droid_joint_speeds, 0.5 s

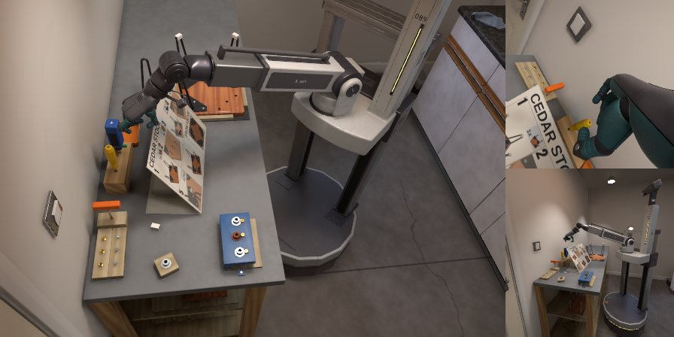R joints 24 108 140 0 -65 -10, 709 -286 321, 5 -13 -99, 96 -28 9, 26, tips 16 16 107, 16 78 106, 6 36 87, -8 31 78, -18 32 71. Torso joints 703. Base. Camera 1139 451 1192, -50 -36 -79, -65 76 7

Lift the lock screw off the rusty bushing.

[-0.28, -0.05, -0.117, 0.14, 0.08, -0.42, 0.89, 0.003, 0.013, -0.003, 0.003, -0.016, 0.001, 0.000, 0.000, 0.000, 0.000, 0.000, 0.000, 0.000, 0.000, 0.000, 0.000, 0.000, 0.000, 0.000]
